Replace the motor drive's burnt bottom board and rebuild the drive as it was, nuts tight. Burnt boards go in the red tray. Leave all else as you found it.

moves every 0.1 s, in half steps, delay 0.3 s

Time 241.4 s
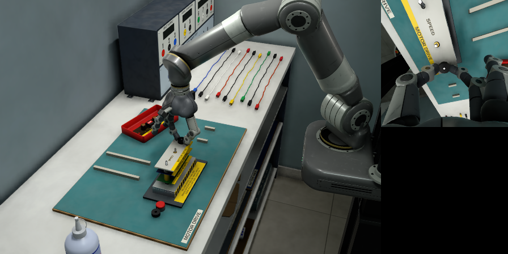C534 R492710552500600500441500580020t500476675i530597675m500520678r470602673e569590516

R499498502500558500500
R499498502500556500500
R499498502500556500500t500516494i500499500m500476490r500498501
R499498502500558500500
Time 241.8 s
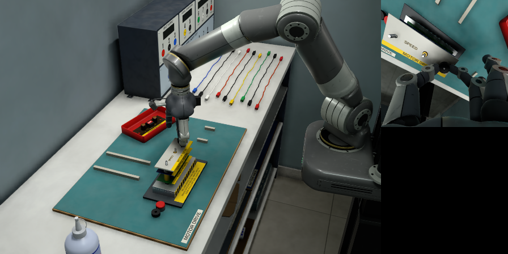C534 R493710552500600500493500600020t500476675i530595676m500520678r470598675e568593510

R499498502500558500500
R499498502500556500500
R499498502501556498500m500477490r500499500
R499498502500558500500
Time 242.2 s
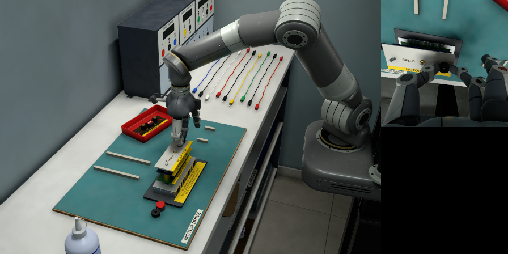C534 R493710552500600500532501595020t500477675i530594677m500520678r470597676e567595506

R499498502502558501500r500499500
R499498502500558500500r500499500e489524466
R499498502500558500500
R499498502500550500500
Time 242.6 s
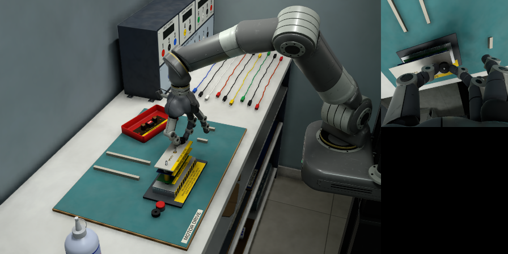C534 R493710552500600500574500568020t500477675i530594676m500520678r470596676e565599499

R499498502500526500500
R499498504500508500500
hold
hold
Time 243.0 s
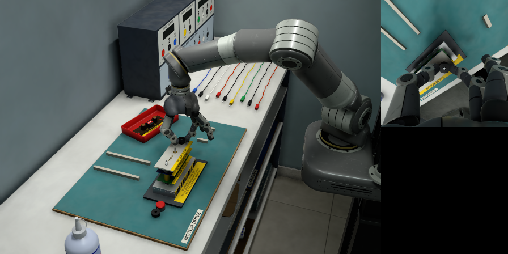C534 R493710552500600500592500540020t500477675i530594676m500520678r470595676e563603493

R501498502500522500500
R501498502500548500500
R499498502500558500500
R501498502500558500500
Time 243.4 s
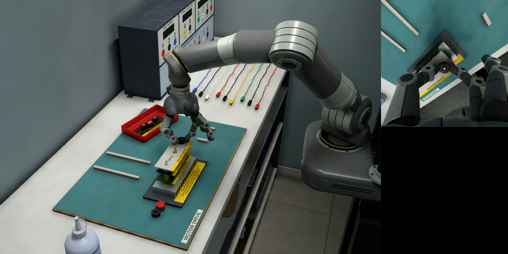C534 R493710552500600500595500531020t500477675i530594676m500520678r470595676e562605492

R501498502500558500500
R501498502500558500500
R501498502500558500500
R501498502500558500500
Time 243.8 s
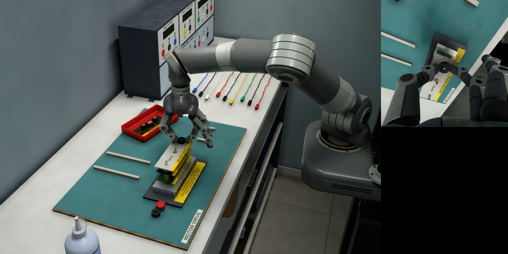C534 R492710552500600500600500493020t500477675i530594676m500520678r470595676e560609487

R501498502500558500500
R501498502500558500500
R501498502500560500500
R502498501498560499500
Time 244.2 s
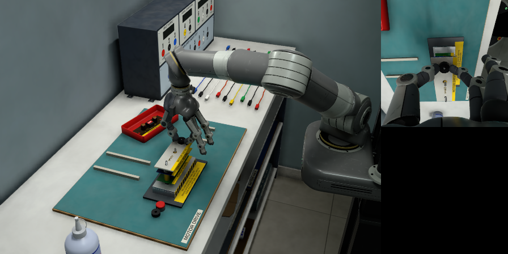C534 R492710552499600500584501446020t500477675i530594676m500520678r470595676e557618480

R500498500498558499500
R499498502500554500500
R502498501500534500500
R500500500500484500500
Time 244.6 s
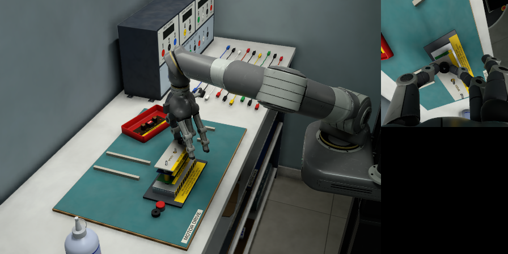C534 R492710552500600500557500418021t500477675i530594676m500521678r470595676e555624477

hold
hold
R500500500500502500500
hold
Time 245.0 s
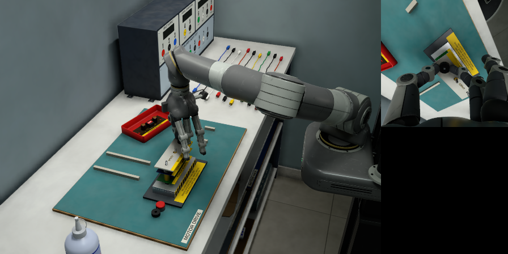C534 R492710552500600500550500414021t500477675i530594676m500521678r470595676e554627476

R500498500t500510497m500485495
Rt500502499m500497499
R500496500t500499500m500501500
Rt500497500m500502500
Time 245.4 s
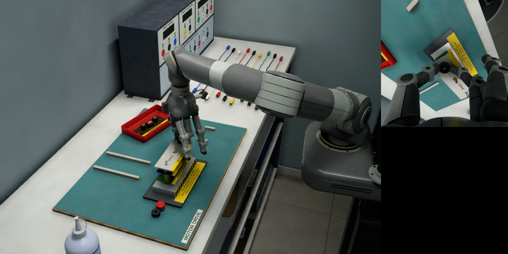C534 R492710552500600500550500413021t500477675i530594676m500521678r470595676e554627476

R501490498t500497500m500503500
R501476498500496500500t500494500i500506497m500506500r500505497
R498468491500480500500i500516491r500516492
R490470475500448500500i500517491r500517491
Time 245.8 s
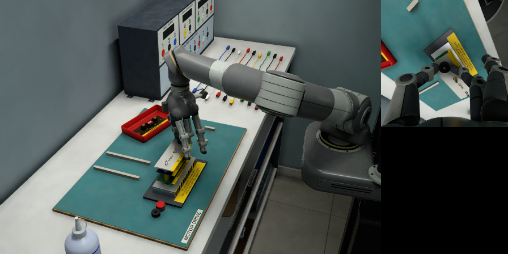C534 R492710552500600500550500413026t500474676i530594676m500523678r470595676e554627476

R485478458500422500500i500516490r500520488
R482488452500410500500i500514491r500515489
R482496452500404500500i500512491r500511491
R481500449500400500500i500509493r500506495
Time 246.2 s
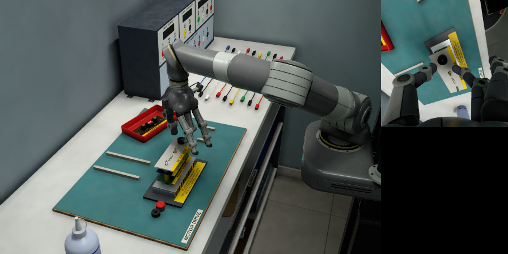C534 R490703546500600500578500437036t500469676i530611667m500529678r470613667e560618478

R481500447500398500500r500503497
R482500445500398500500i500504497
R480498447499398502500i500502498
R480498447499398502500r500504496
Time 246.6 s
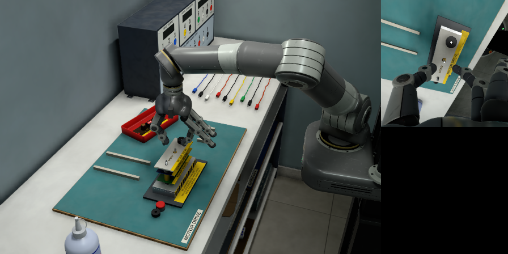C534 R487703536500600500600500499037t500469676i530622659m500529678r470624658e565610481

R481500449500398500500r500505496
R481500447500398500500i500502498
R480500447498398499500
R481498447498396499500i500503497r500501499
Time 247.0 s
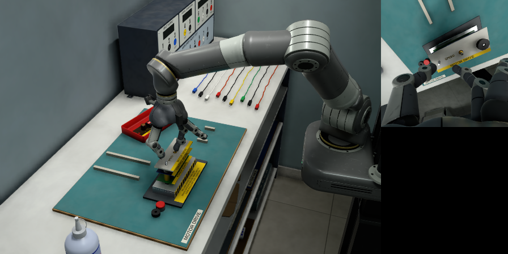C534 R482703523500600500562500578037t500469676i530623659m500529678r470622660e569601489

R481498447499396502500
R481500447499398502500
R481502447500398500500e489502511
R479510449500398500500e483508508
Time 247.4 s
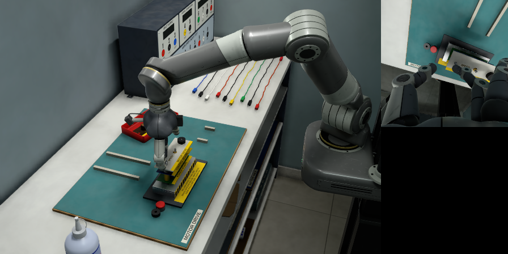C534 R478703511500600500486500599037t500469676i530622659m500529678r470625657e569598495

R480530451498404499500e478512506
R486562459498422499500
R489586472499446502500
R495598486499472502500
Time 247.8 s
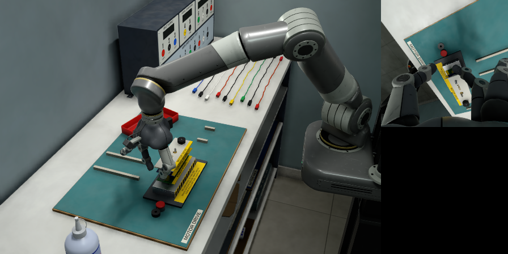C534 R474704500500600500426500568037t500469676i530622659m500529678r470625657e567599497

R499588496500490500500
R500564500
R502538501498500501500
R501516502
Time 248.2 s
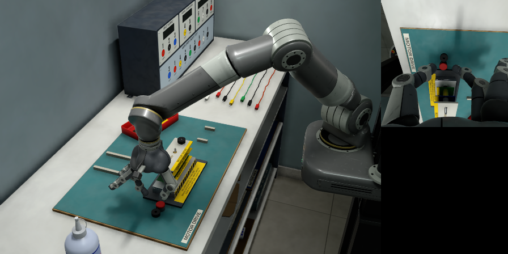C534 R472725495501600501407500537037t500469676i530622659m500529678r470625657e557607495

R501502502
hold
hold
hold
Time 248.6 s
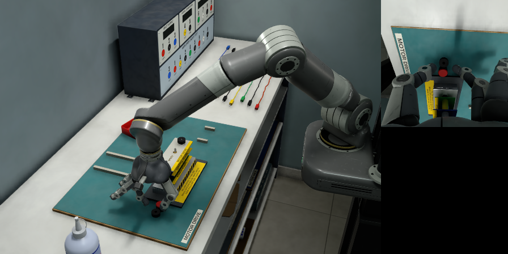C534 R472730495500600500407500537037t500469676i530622659m500529678r470625657e555608495

R501518502
R503534503502500501500t500504500i500502498m500495500
R501540502t500505500m500494500
R500534500m500494500
R500520500t500505500i500503497m500494499
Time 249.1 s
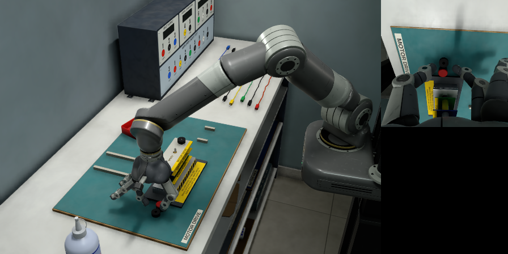C534 R472732495500600499407500537037t500469676i530622659m500529678r470625657e555609495

Rt500505500
hold
Rt500502499i500503497m500496499r500499501
Rt500504498i500500499m500491497r500496504
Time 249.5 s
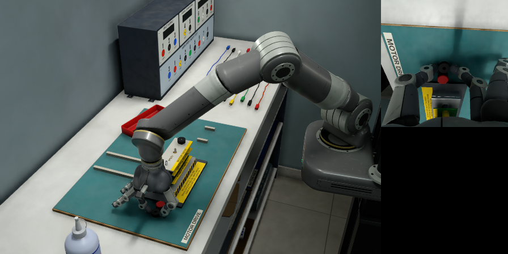C534 R472739495500600500407500537025t500474676i530621660m500522678r470625657e553612494

Rt500507497i500496503m500488496r500493506
R500498500i500494505r500491507
R500484500t500507498i500494504r500490508
R500466500i500496503m500489496r500493505
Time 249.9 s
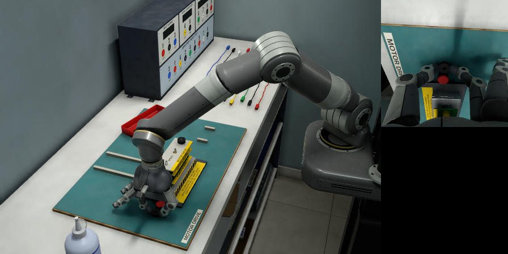C534 R473739495500600500407500537023t500475676i530619662m500521678r470624658e553612494

R502442501i500497502r500497502
R499420502i500495503r500498501
R501406502500498500500i500497502r500497502e533466509
R501400502500490500500i500497502r500496502e534466512
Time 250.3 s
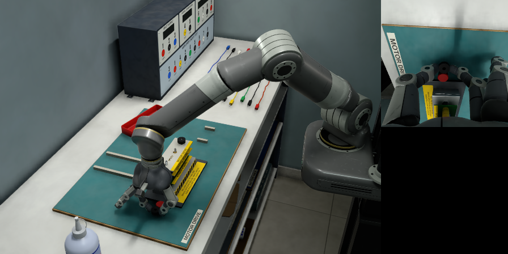C534 R473734495500600500407500537022t500476675i530611668m500520678r470610669e556608495

R504402507501470498500i500497502r500496502
R506408516501448498500i500498501
R508438525501426498500r500496502
R508470529501408498500i500499500r500495502
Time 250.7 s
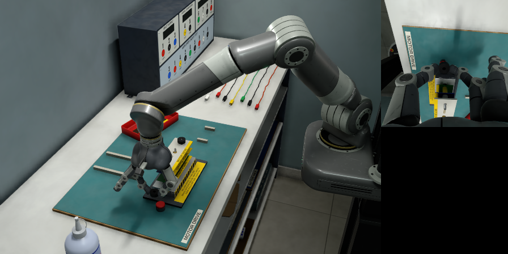C534 R473713495499600500405499531022t500475675i530607671m500520678r470605672e563600499

R510492532501400498500i500498501r500495502
R510498532501398498500i500497502r500495502
R510498532500400500500i500496502r500495502
R510500532500402500500e505490528
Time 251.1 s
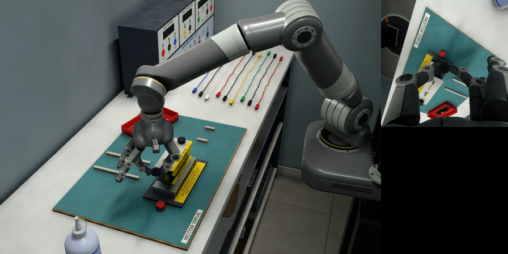C534 R474701500499600500402499480022t500475675i530604672m500520678r470601673e566595506

R510500530501404498500i500499500
R508500529501404498500i500498501
R508500529500404500500
R510500532500402500500
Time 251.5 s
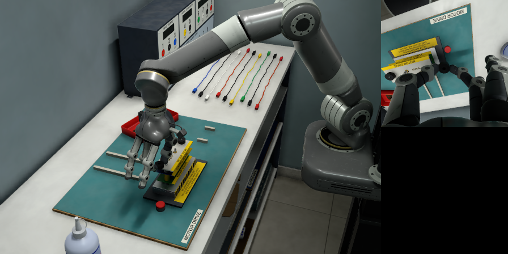C534 R477701508500600500452500412022t500475675i530600674m500520678r470595676e567592516

R510500530500402500500
R511500528500406500500
R508502529500410500500
R507506527500414500500e503498519
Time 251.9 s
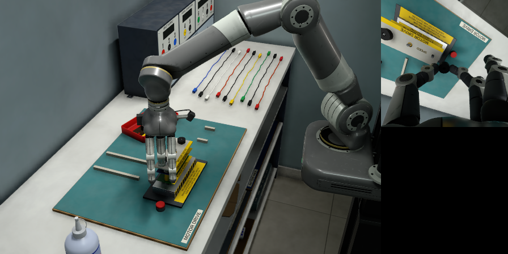C534 R479701515500600500526500403022t500475675i530598675m500520678r470595676e568590524

R507512521500432500500
R505516512500456500500
R502514507500478500500
hold
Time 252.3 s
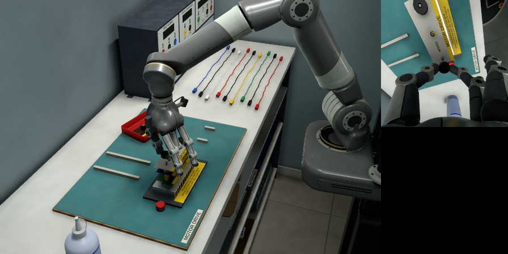C534 R480702520500600500577500436022t500475675i530598675m500520678r470595676e569589528

hold
R500498500500500500500
hold
hold
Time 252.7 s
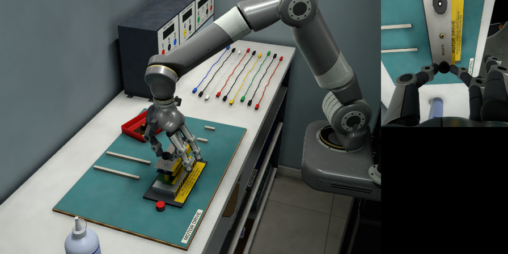C534 R481704522500600500589500454022t500475675i530598675m500520678r470595676e569590530

R502508501
R502516501500498500500
R500516500
R500510500
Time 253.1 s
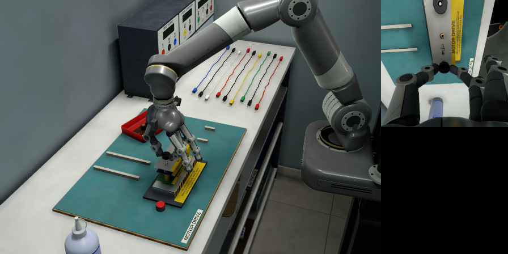C534 R481704522500600500589500454022t500475675i530598675m500520678r470595676e569590530

R500504500
hold
hold
hold
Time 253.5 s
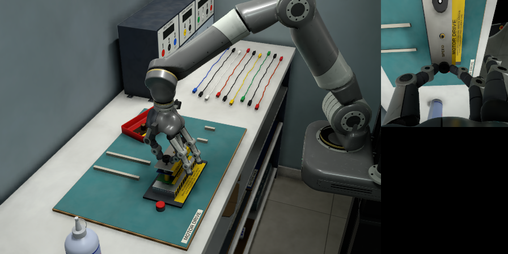C534 R481707522500600500589500455022t500475675i530598675m500520678r470595676e567590530

hold
R500508500
R500514500
R500512500
hold
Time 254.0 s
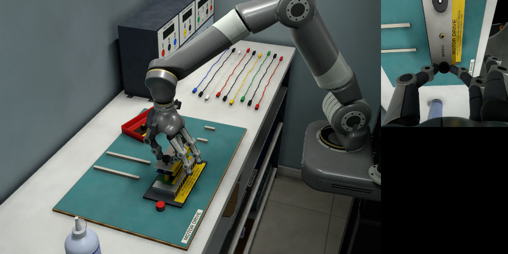C534 R481707522500600500589500455022t500475675i530598675m500520678r470595676e567590530

hold
hold
hold
R499502502500546500500t500511496i500500499m500483494r500502499
R499504502500590500500t500515495m500478492r500501500
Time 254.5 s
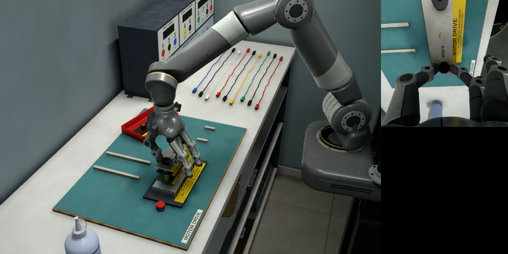C534 R481709522500600500589500455022t500475675i530598675m500520677r470595676e566591530

R500504500500604500500i500499500m500478491
R502504501500606500500i500497501r500499500
R502502501500606500500e500502469
R500502500500606500500r500499500
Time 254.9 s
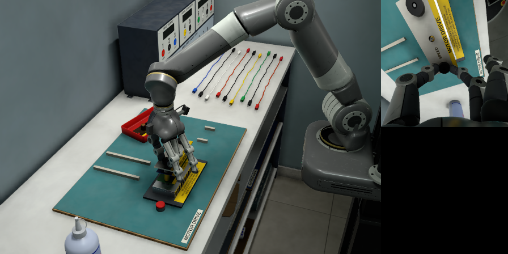C534 R481710522500600500553500415020t500476675i530598675m500520677r470596676e566591527

R500504500500606500500
R502504501500606500500
R502502501501606498500
R501502498501606498500
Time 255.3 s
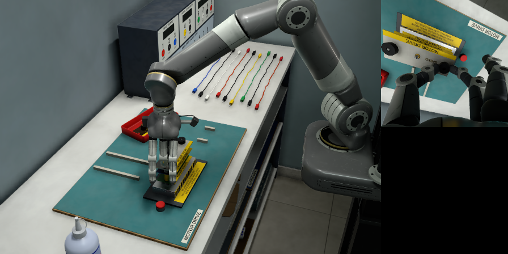C534 R481710522499600500474500403020t500476675i530595676m500520677r470595676e567591521

R501504498500606500500e499506465
R501502498500604500500
R501502498500604500500
R500504500500608500500
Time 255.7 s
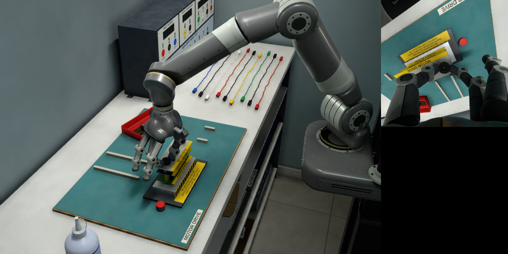C534 R481710522500600500412500453020t500476675i530595676m500520677r470595676e567593515

R501504498500610500500
R501502498500610500500e499514458
R501502498500610500500
R501504498500610500500
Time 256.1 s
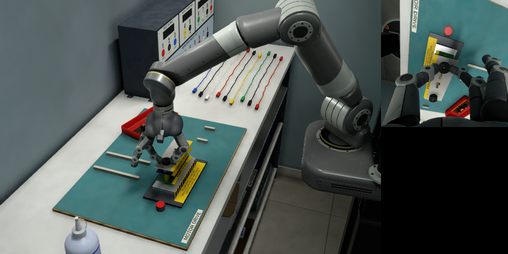C534 R481710522500600500403500523020t500476675i530595676m500520677r470595676e567594510

R500504500500610500500
R498502499500586500500
R499502498500540500500
hold
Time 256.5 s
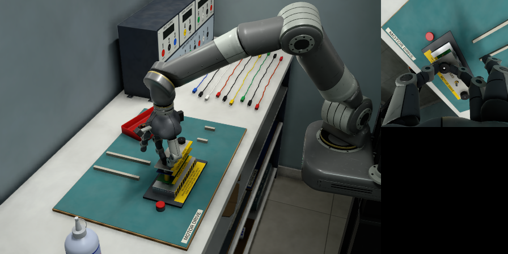C534 R481710522500600500463500593020t500476675i530595676m500520677r470595676e566598499

hold
Rt500511496m500483494
R498502499500490500500t500504499m500494498
R498500499500448500500t500499500m500501500
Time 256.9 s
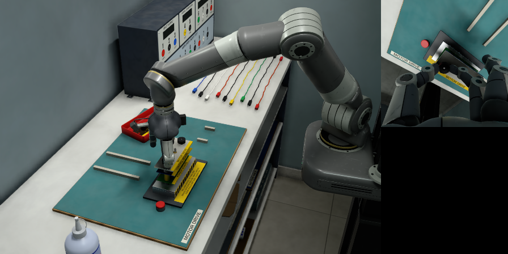C534 R481710522500600500480500598020t500476675i530595676m500520677r470595676e566598497

R498498499500406500500t500498500m500502500e504486530
R498498499500390500500t500496500m500503500
R498498499500388500500t500496500m500503500
R500498500500388500500i500502499m500503500r500502499
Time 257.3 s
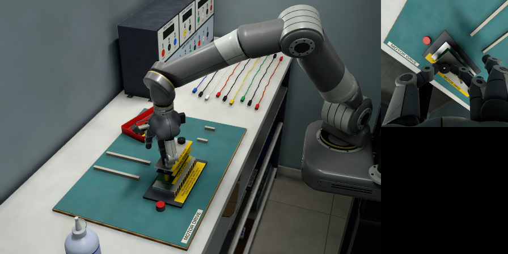C534 R481710522500600500455500589023t500475675i530595676m500522678r470595676e567597499

R500498500500390500500i500507497r500507497
R501500498500394500500i500515492m500502500r500518490
R501500498500394500500i500517490r500520488e499494525
R502500501500394500500i500516490m500501500r500519487
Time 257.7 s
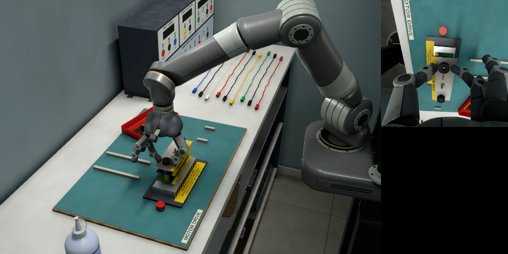C534 R481709522500600500403500523031t500471676i530596675m500525678r470595675e567594508

R502500501500396500500i500513491m500501500r500513490
R500500500501396498500i500511492r500508494
R500500500501396498500i500508494r500505497
R500500500500396500500r500503498
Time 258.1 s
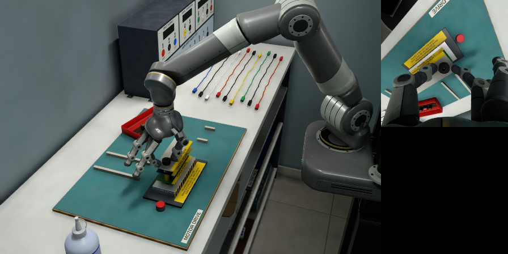C534 R481709522499600500417500444033t500471676i530615665m500527678r470617662e567592515

R502500501500396500500
R502500501500396500500i500501499e499498518
R500500500500396500500i500502498r500502498
R500502500501396498500t500502500i500502498m500498500r500502498
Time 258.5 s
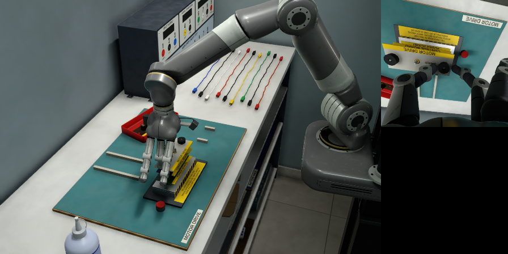C534 R481710522500600500484500401033t500471676i530623658m500527678r470624658e567591521

R501502502501396498500t500504500m500495500
R499502502498396499500
R500502500498424499500t500504500m500495500
R500502500500470500500t500499500m500495500
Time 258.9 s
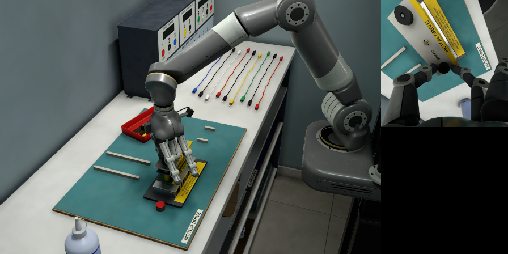C534 R481710522500600501561501421032t500471675i530623659m500527678r470623659e566591526

R501500498500524500500t500505498i500501499m500492497r500501499
R501500498500572500500t500510497i500497502m500484494r500497502
R498500499500598500500t500515495i500493505m500479491r500493505e502500471
R498500499500604500500i500492506r500492506
